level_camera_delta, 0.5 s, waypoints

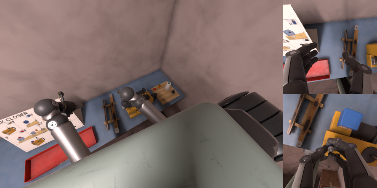R -99 644 299, -11 98 19, 63 -8 77, 11, tips 0 -13 145, 23 3 144, 0 15 146, -23 0 145. L -434 589 251, -13 92 38, 94 -1 33, 68, tips 0 44 145, 23 -42 147, 0 -42 147, -23 -42 147. Base. Camera 842, 0 85 52, 100 0 0

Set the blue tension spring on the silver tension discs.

R500501500500500500607t500440501i500592490m500551502r500598488 L500500500500500500501t500501500i500500500m500500500r500500500 B500500500
